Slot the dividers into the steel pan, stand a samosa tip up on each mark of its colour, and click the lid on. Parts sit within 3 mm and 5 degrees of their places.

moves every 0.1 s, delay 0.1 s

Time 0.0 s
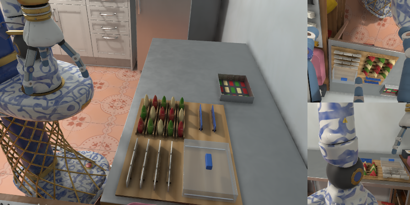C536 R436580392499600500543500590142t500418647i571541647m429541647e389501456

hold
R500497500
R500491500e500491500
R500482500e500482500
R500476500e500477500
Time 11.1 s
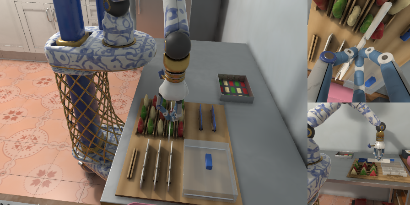C536 R521628408499600500599501488000t500491646i505504646m495504645e510515472

R543500539
R543500539
R543500540
R543500540
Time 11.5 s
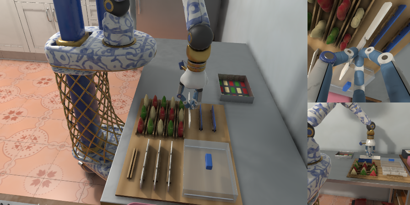C536 R539628425499600500599501488000t500491646i505504646m495504645e519513484

R543500539
R543500539
R543500539501500501500
R543500540
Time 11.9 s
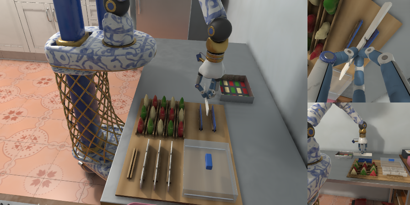C536 R557628441499600500599501488000t500491646i505504646m495504645e525513495

R543499539e515510527
R542499539
R543500540
R543500539
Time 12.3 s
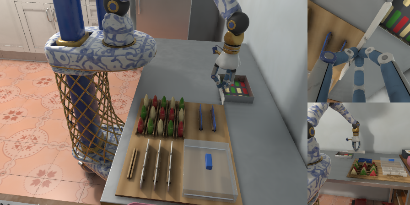C536 R575628458497600500599503488000t500491646i505504646m495504645e532518506

R543500539
R542500540500500500500
R542500540
R541501538
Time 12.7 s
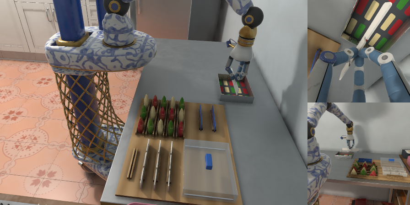C536 R593628474497600500599503488000t500491646i505504646m495504645e537525514

R536509533
R529517526
R516521514501500500500
R506519504
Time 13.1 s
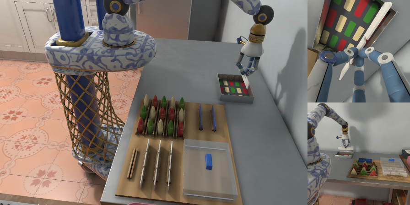C536 R609632488496600500599504488000t500491646i505504646m495504645e543536518

R500511500
R499504499
hold
hold
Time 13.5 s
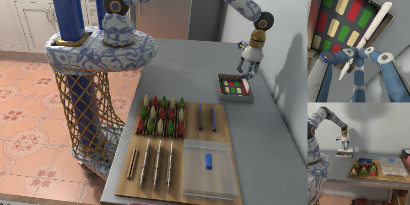C536 R610637489496600500599504488000t500491646i505504646m495504645e544540518

hold
R500500496500501498500
R500501492
R499501494
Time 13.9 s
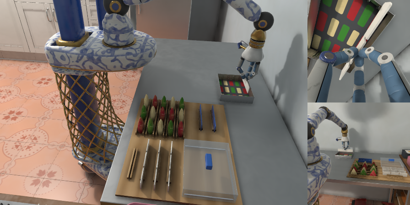C536 R610637489497600500599503487000t500491646i505504646m495504645e544540517

R500501498499500499500
R500500500
R499499500500500500500
hold
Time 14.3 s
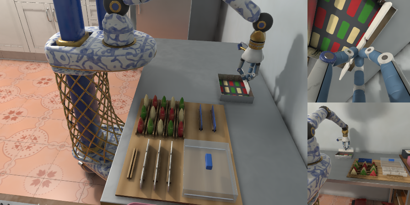C536 R610638487499600500599501487000t500491646i505504646m495504645e544539517

R500500500
hold
R500503501498500501500
R500505502497501501500
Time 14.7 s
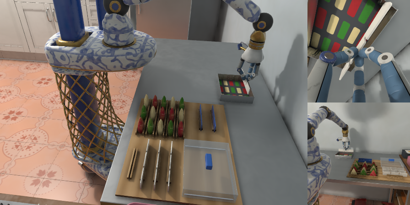C536 R610638487498600500599501487000t500491646i505504646m495504645e544539517

R501506502497501501500
R500506500
R500504501
R500502502501500500500
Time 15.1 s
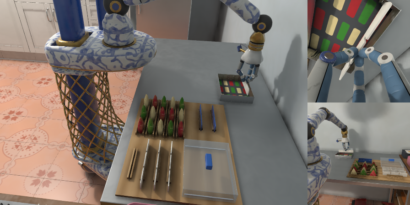C536 R610640487497600497599502486000t500491646i505504646m495504645e545541519

R500502501502500500500
R500503499504500499500
R500502498
R500501498
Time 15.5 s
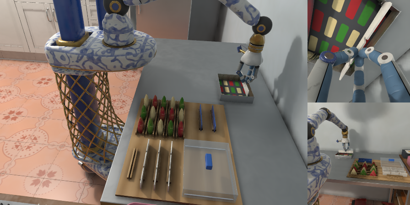C536 R610641488498600500599502486000t500491646i505504646m495504645e545542517

R500506499
R500512500e504510501
R500514500e503510502
R500513500e503509501
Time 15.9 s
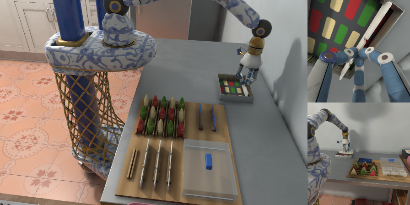C536 R610645487498600501599502486000t500491646i505504646m495504645e546544516

R500509500
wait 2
Rt500517490i480488484m519488485
Rt500506497i493496496m507496496
Rt500499500i501500500m499500500
Rt500499500i501500500m499501500
Rt500498500i501501500m499501500
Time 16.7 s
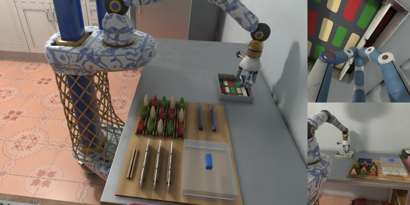C536 R610648487498600501599502486001t500489646i506504646m495505645e546546517

Rt500498499i501501499m498501499
Rt500498499i502501499
Rt500498499
Rt500499500i502501500m498501500
